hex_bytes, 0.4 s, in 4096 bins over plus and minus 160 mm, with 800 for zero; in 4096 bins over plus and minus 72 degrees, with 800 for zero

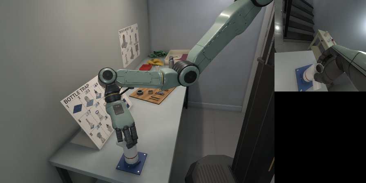R -82 479 504, 0 100 0, 37 0 -93, 37, tips 19 27 149, 30 83 150, 8 83 150, -13 48 79. Base. Camera 617, -5 47 88, 100 10 0

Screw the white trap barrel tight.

800809808800802A4BD528088857DF7FD7B47F27FA7CB7EB8017FA7C9800800800
